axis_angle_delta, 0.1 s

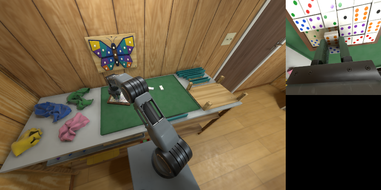R 597 209 64, 0 1 -100, -39 -92 -1, 27. Base. Camera 15 145 689, 64 -19 -75, -28 -96 0

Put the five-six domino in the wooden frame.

position: 0.0 -0.1 -0.2; gripper: 1.7
base: 0.0 0.0 0.0
